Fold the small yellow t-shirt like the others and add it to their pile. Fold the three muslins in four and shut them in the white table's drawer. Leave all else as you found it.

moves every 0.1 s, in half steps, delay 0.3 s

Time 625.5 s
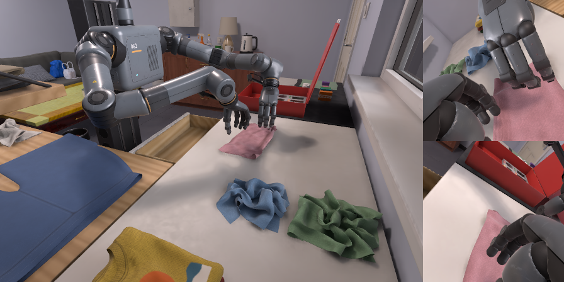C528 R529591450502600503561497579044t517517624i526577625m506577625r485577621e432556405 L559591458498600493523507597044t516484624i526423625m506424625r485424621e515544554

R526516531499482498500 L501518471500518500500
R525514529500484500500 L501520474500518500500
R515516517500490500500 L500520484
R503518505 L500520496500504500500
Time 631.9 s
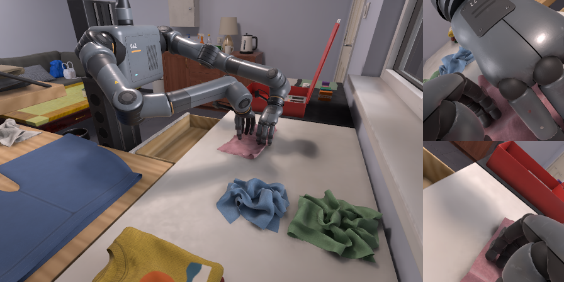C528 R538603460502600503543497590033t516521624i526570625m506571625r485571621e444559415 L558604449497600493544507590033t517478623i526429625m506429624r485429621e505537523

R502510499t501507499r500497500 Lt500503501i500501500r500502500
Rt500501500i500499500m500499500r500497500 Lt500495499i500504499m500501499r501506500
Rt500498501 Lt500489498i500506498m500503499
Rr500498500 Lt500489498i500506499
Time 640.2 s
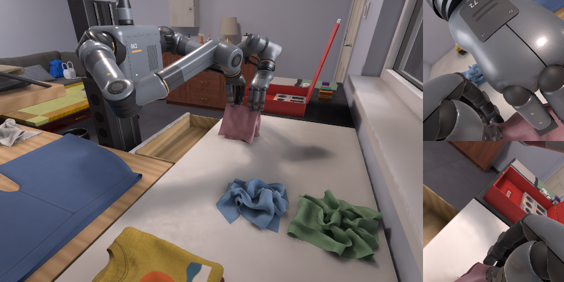C528 R526572467500600500540500592000t515546620i525559624m506561625r487554621e442550408 L547572458500600500540500591000t517455621i525442624m506444624r487448621e515545553

R480486526 L482486525
R480486526 L482486525
R482486525 L482486525
R480486526 L480486526
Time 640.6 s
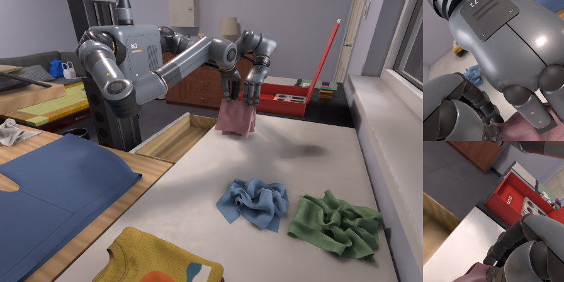C528 R522569473500600500540500592000t515546620i525559624m506561625r487554621e442550408 L543569463501600500540500592000t517455621i525442624m506444624r487448621e515546560

R480486526 L482488525
R487490517 L489492516
hold
hold
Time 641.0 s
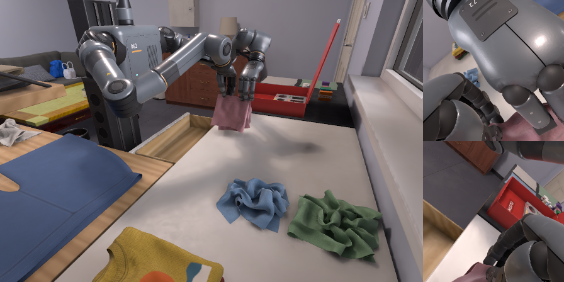C528 R518566478500600500540500592000t515546620i525559624m506561625r487554621e442550408 L539566469501600500540500592000t517455621i525442624m506444624r487448621e515548566

hold
hold
hold
hold
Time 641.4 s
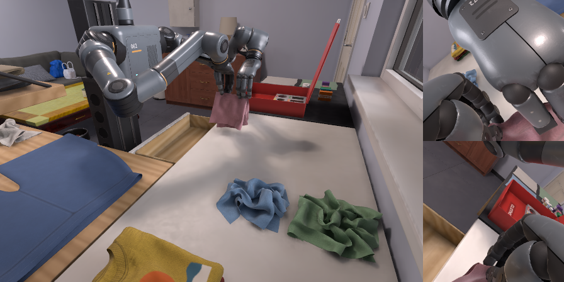C528 R517565480500600500540500592000t515546620i525559624m506561625r487554621e443550408 L538566470500600500540500592000t517455621i525442624m506444624r487448621e515548566

hold
hold
hold
hold
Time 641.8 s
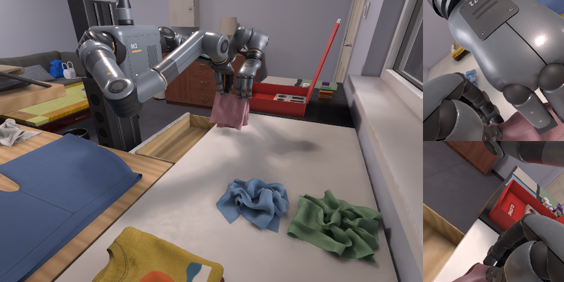C528 R517565480500600500540500592000t515546620i525559624m506561625r487554621e443550408 L538566470500600500540500591000t517455621i525442624m506444624r487448621e515548566

hold
hold
hold
hold
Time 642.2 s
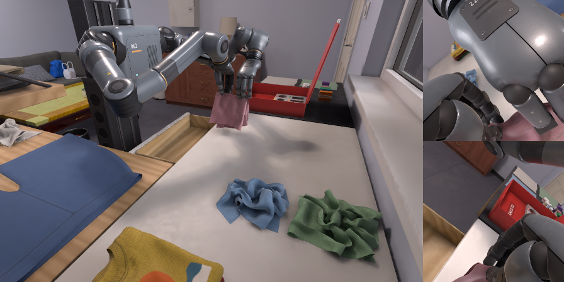C528 R517565480500600500540500592000t515546620i525559624m506561625r487554621e443550408 L538566470500600500540500591000t517455621i525442624m506444624r487448621e515548566

hold
hold
R488500512 L489500513
R478500525 L478500525
